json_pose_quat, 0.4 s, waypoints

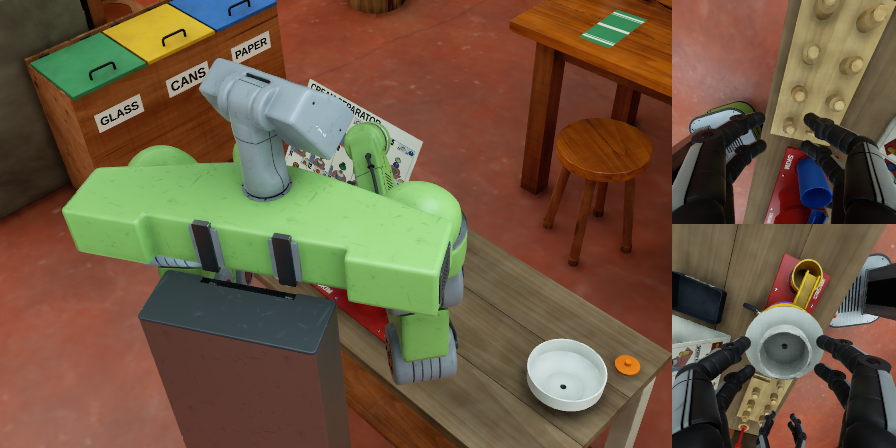R 497 3 972, 0 0 -100, -99 11 0, 73, tips 19 -44 147, 18 44 146, -18 44 146, -18 -44 147. L 542 280 859, 0 0 -100, 95 -31 0, 42, tips 18 29 147, 18 -29 147, -18 -29 146, -18 29 147. Base. Camera -713 -381 2174, 69 27 -68, 30 -95 -7
{"right": {"position": [0.497, 0.003, 0.972], "rotation": [0.002, -0.667, 0.745, 0.000], "gripper": 0.073, "thumb": [0.019, -0.044, 0.147], "index": [0.018, 0.044, 0.146], "middle": [-0.018, 0.044, 0.146], "ring": [-0.018, -0.044, 0.147]}, "left": {"position": [0.542, 0.280, 0.859], "rotation": [0.001, 0.809, 0.587, -0.002], "gripper": 0.042, "thumb": [0.018, 0.029, 0.147], "index": [0.018, -0.029, 0.147], "middle": [-0.018, -0.029, 0.146], "ring": [-0.018, 0.029, 0.147]}, "base": [0.000, 0.000, 0.000]}

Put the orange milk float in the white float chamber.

{"right": {"position": [0.489, -0.135, 0.977], "rotation": [-0.001, -0.592, 0.806, -0.002], "gripper": 0.076, "thumb": [0.019, -0.046, 0.147], "index": [0.018, 0.047, 0.146], "middle": [-0.018, 0.045, 0.146], "ring": [-0.018, -0.046, 0.147]}, "left": {"index": [0.018, -0.030, 0.147], "middle": [-0.018, -0.029, 0.147]}}
